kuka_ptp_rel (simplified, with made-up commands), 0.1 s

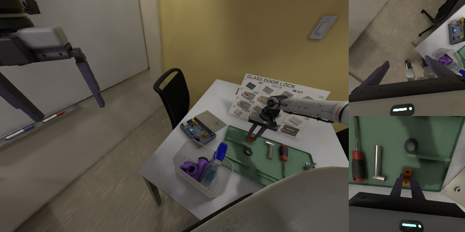R joints 63 83 -91 72 -84 63 -137, 357 -624 26, 0 0 -100, 82 57 0, 25. L joints 128 25 -105 83 -57 97 -125, 465 121 407, 0 0 -100, 0 -100 0, 128. Torso joints 372. Base. Head -23 43. Camera 146 -32 597, 67 -29 -68, -39 -92 0

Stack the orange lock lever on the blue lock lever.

R: PTP_REL {A1 1.04, A2 0.93, A3 0.96, A4 1.44, A5 -0.81, A6 1.82, A7 1.75}
R: GRIP(15.9)
